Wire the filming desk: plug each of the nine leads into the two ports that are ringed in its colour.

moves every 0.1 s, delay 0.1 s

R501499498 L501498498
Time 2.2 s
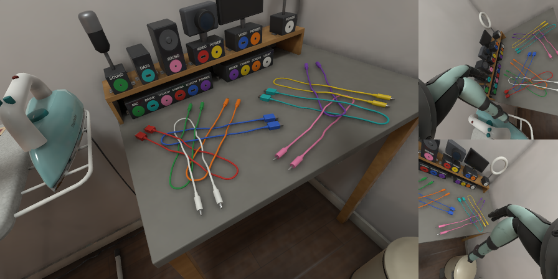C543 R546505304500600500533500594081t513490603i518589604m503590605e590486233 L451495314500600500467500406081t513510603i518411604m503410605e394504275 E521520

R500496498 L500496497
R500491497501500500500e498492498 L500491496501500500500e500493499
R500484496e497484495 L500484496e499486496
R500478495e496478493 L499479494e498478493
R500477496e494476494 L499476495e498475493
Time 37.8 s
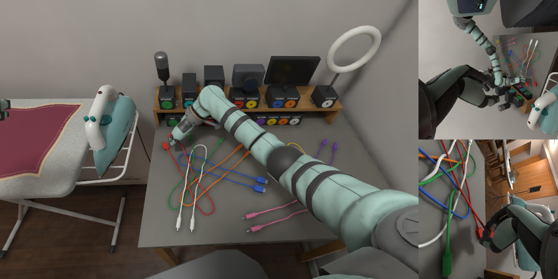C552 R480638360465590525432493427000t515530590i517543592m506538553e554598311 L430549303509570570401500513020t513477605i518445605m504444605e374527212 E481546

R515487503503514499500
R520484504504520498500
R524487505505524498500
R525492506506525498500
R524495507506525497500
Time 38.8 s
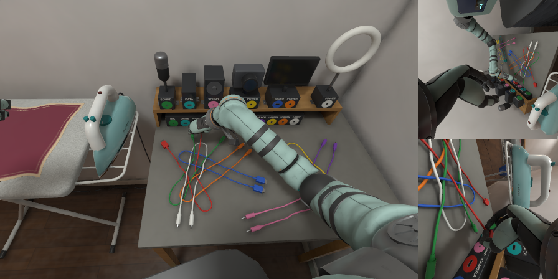C552 R504634367511585552401510505000t515530590i517543592m506538553e573610297 L430549303509570570401500513020t513477605i518445605m504444605e374527212 E481546

R517519510503520496500
R511523510502515496500
R505520511501509498500
R500514511
R499507509
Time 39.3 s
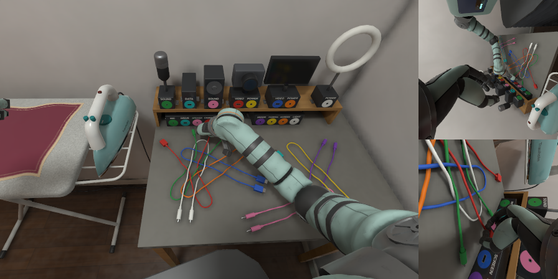C552 R510644373528582549405514529000t515530590i517543592m506538553e569612295 L430549303509570570401500513020t513477605i518445605m504444605e374527212 E481546

R500502506
hold
hold
hold
hold
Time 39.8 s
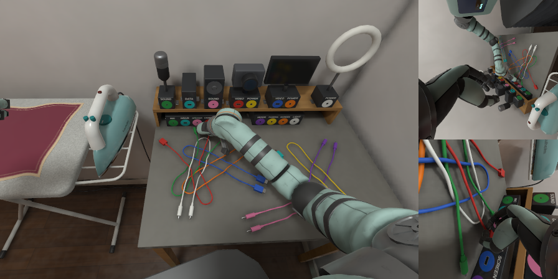C552 R509646375528582550405514529000t515530590i517543592m506538553e569611295 L430549303509570570401500513020t513477605i518445605m504444605e374527212 E481546

R501499502502499499500
R500499504504499498500
R500499506503499499500
R501499506502499500500
R501499505
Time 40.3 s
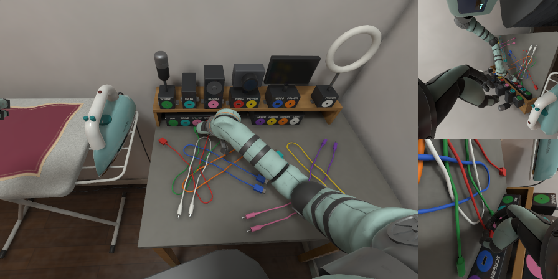C552 R509646378528580553405515528000t515530590i517543592m506538553e568611297 L430549303509570570401500513020t513477605i518445605m504444605e374527212 E481546

R501499504
hold
hold
hold
R502499503
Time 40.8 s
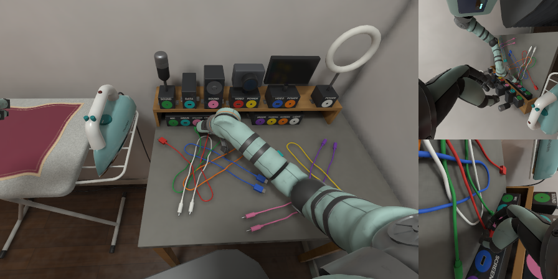C552 R509646379528580554405515528000t515530590i517543592m506538553e568610297 L430549303509570570401500513020t513477605i518445605m504444605e374527212 E481546

R502499504
R502498506
R503498509
R503498510
R502499507
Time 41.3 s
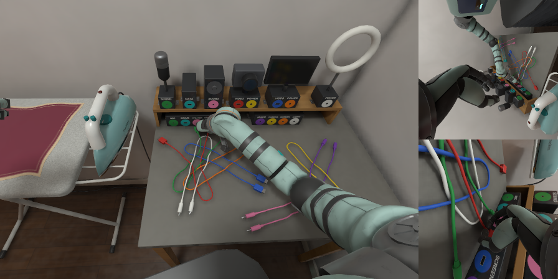C552 R509646382528579554405515528000t517530590i517543592m506538553e568609299 L430549303509570570401500513020t513477605i518445605m504444605e374527212 E481546

R501499504
hold
hold
hold
R501498501
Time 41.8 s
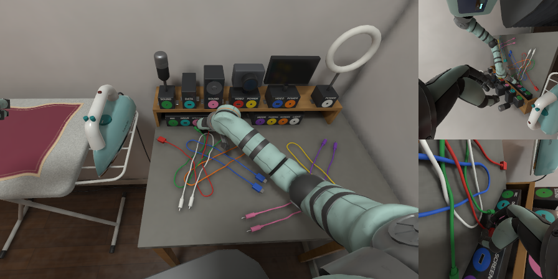C552 R509646382528580554405514528000t517530590i517543592m506538553e567609300 L430549303509570570401500513020t513477605i518445605m504444605e374527212 E481546

R501498502
R501498503
R501498503
hold
hold
